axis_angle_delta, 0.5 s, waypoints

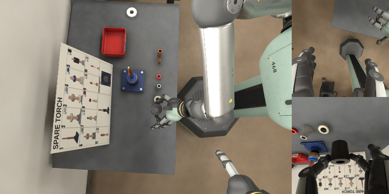R 500 36 132, 57 -9 -82, 15 99 -1, 45, tips 0 -33 145, 23 77 145, 0 30 146, -23 82 144. L 339 277 345, 0 0 -100, 0 -100 0, 126, tips 0 76 145, 23 -74 147, 0 -74 147, -23 -74 147. Base. Camera 556 78 880, -1 -14 -99, -100 9 0

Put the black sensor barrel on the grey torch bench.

right position: -0.9 1.4 -8.1; rotation: 0.73 -0.22 0.64 0.2; gripper: 3.0; thumb: 0.0 1.0 -0.2; index: 0.0 0.0 0.0; middle: 0.0 -1.4 -0.3; ring: 0.0 0.0 0.0
left position: 0.0 0.0 0.0
base: 0.0 0.0 0.0
